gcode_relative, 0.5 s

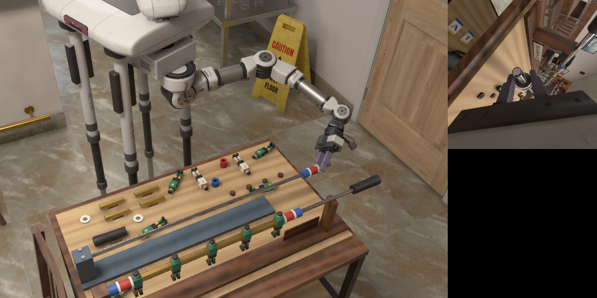R 790 168 119, 22 -84 -50, 66 -25 71, 31. Base. Camera 1338 -1047 1371, -47 57 -68, 75 66 4

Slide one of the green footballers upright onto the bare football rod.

G91 G1 X-1.3 Y-3.1 Z0.2 A0.0 B0.0 C0.0 S46.5
